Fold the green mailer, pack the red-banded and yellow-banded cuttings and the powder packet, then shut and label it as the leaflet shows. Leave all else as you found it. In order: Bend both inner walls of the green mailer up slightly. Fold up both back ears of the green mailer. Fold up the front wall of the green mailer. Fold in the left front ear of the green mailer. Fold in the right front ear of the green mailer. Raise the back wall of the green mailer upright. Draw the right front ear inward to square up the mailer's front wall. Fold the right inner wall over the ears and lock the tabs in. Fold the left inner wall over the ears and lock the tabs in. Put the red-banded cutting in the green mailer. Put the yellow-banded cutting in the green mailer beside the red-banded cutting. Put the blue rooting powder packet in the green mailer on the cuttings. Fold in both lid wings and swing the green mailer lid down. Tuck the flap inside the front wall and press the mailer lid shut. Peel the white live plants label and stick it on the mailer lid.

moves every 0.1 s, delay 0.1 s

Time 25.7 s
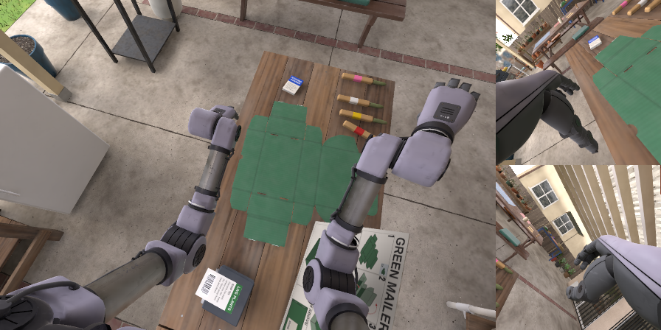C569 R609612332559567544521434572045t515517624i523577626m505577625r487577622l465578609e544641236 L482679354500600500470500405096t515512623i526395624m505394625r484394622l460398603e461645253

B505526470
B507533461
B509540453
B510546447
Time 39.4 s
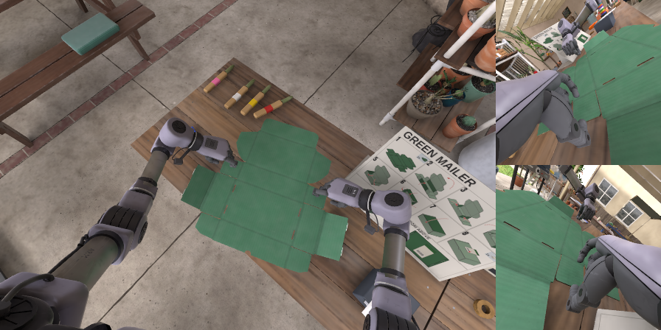C569 R566699297477597512416474548029t515516609i524576610m505544574r489540567l473538559e575645210 L479699329526597495405526517028t516483608i524424609m505456575r489460567l473462559e424642265

R495509502 L506509498
R493504502 L507503497
R490504501 L508503495
R490503501 L508502495
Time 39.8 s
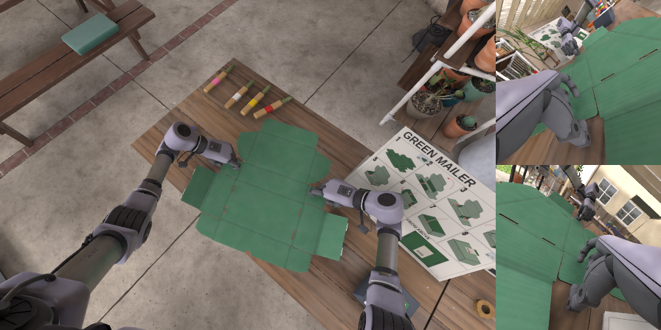C569 R564702299478597513416474548028t515517608i524576610m505544574r489540567l473538559e573646211 L481702328525597496405526517028t516483608i524424609m505456575r489460567l473462559e427642265

R491502501 L506501495
R493500500t501502501 L505500496
R494499500 L505498496
R494497500501500501500t502504499 L504496496500499498500t501497500
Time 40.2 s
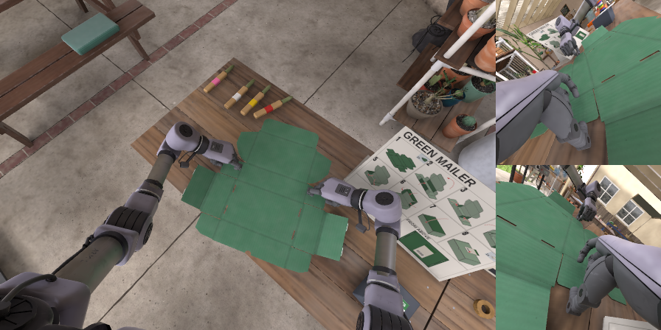C569 R563701299479597513416475548032t514513610i524576610m505544574r489540567l473538559e572646211 L482701328524597496405525517031t515486609i524424609m505456575r489460567l473462559e427643264

R494494500t502505499 L504493497501499498500t501495499
R494491501502501501500t503507498 L505491497t501494498
R494488502502501500500t503508497 L507489497501500499500
R492487502502501500500 L508487496502499499500t502492497
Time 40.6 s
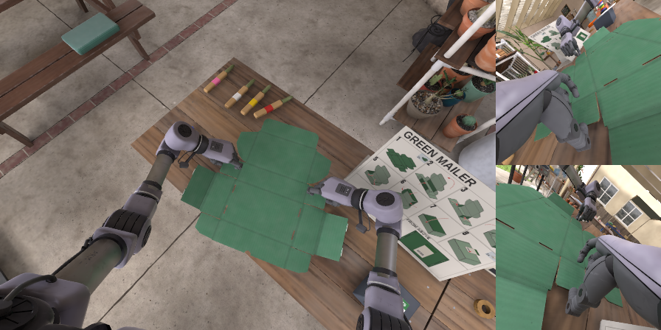C569 R562698299479597515416475548033t515512610i524576610m505544574r489540567l473538559e572646210 L483698327525597498405525517033t514488610i524424609m505456575r489460567l473462559e426644263

R489485503503501500500t502510496 L511485495502499498500t502491496
R485484504503501500500t502510496 L514485494502499498500t502490496
R483488505503501500500t502511496 L516489493502499498500t502489496
R481494505 L518494491t502490497
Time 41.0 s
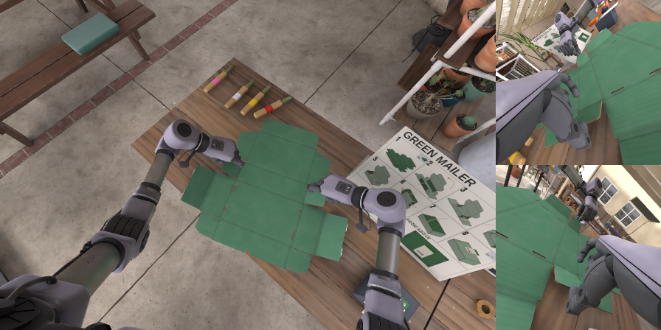C569 R560691300482597518416476548031t516514608i524576610m505544574r489540567l473538559e571647207 L485691327525597503404524517031t515486608i524424609m505456575r489460567l473462559e425645260

R479501505502501501500t501508497 L520500490501499498500
R478506506503501501500t501506499 L521505489501499497500
R478511505503501501500t499502501 L521511488502499497500
R478513504503501501500 L520514488502499498500
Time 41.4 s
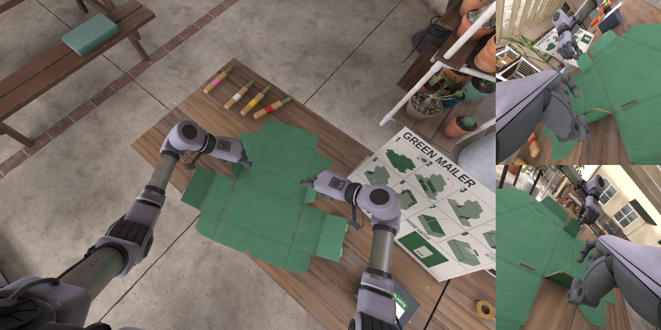C569 R553687303484596521416475548017t519528602i524576610m505544574r489540567l473538559e567648207 L491687325526596506405525517019t518474603i524424609m505456575r489460567l473462559e427646257

R478514503504501502500t497491505 L520514488502499496500t497507505
R480503505506501505500t498492503 L521506490501499492500t497508504
R482500507507501508500t498492502 L519500494500499489500t498507503
R482504506507501510500t498493502 L518504493498500487500t498506502
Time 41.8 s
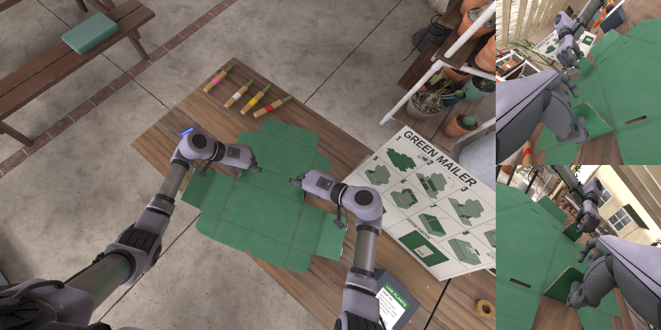C569 R544690305479594528418468547025t516520607i524576610m505544574r489540567l473538559e560650207 L501690321533594508406531516025t516480607i524424609m505456575r489460567l473462559e433648253

R483509505507500511500 L516509492498500486500t499505501
R485512505507500511500 L514512494498500487500
R489512503506500510500 L510513496498500489500
R493512502504500508500t501500500 L507512497499500491500t501500500
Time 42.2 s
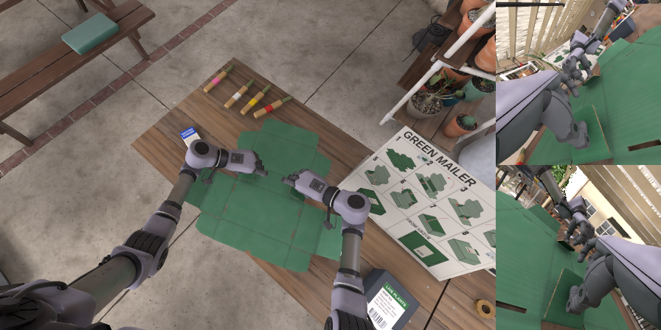C569 R537694308465586537425451543031t514514609i524576610m505544574r489540567l473538559e555651208 L508694318551586505414549515031t514486609i524424609m505456575r489460567l473462559e437649251

R496512501503500506500 L504511498499500493500t501499500
R498509500503500504500t501501500 L501508499499500496500
R500499500499500498500 L499499500500500502500t502498500
R501490499496500493500t501502500 L498490500501500508500
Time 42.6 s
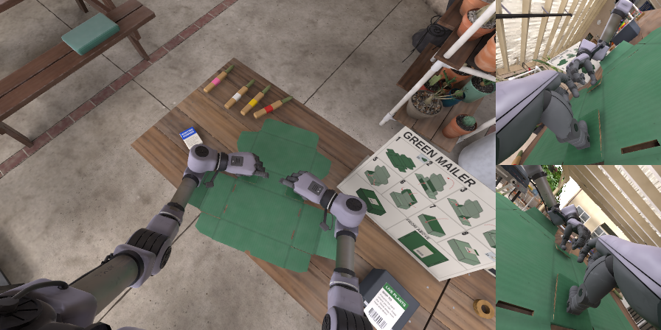C569 R535696308459582540428444541030t515515609i524576610m505544574r489540567l473538559e554650209 L509696318557582504418556514030t515485609i524424609m505456575r489460567l473462559e439649252

R505480499494500490500 L495480502502500512500
R510477497494500489500t501501500 L491476504502500513500t501499499
R513476496494500489500 L488476505502500512500t500499500
R515477495494500490500 L486477506502500511500t499500500
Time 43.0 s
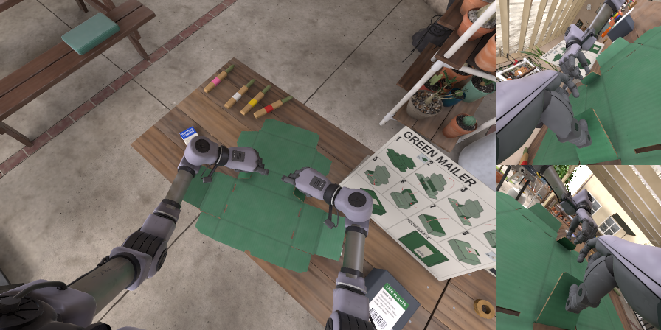C569 R539688307473591532421460546029t516516609i524576610m505544574r489540567l473538559e556651207 L506688319541591507410540515029t516484608i524424609m505456575r489460567l473462559e436649250

R516476494495500492500 L484476506502501510500t499500500
R516475494496500494500 L484475507501501508500
R510485497497500496500 L490485504500500504500
hold
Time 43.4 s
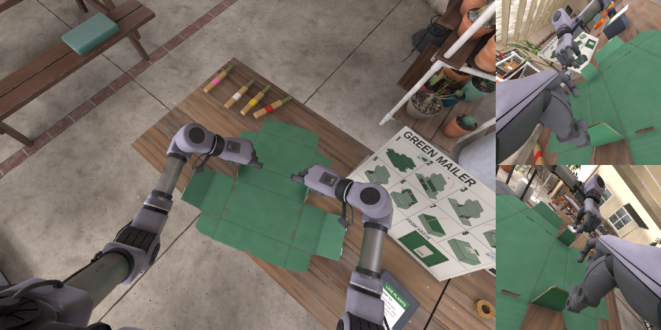C569 R546678304484595526417473548029t516516609i524576610m505544574r489540567l473538559e561650207 L499678322529595509405527517028t516483608i524424609m505456575r489460567l473462559e432648253

L500500499500500500500
hold
hold
hold
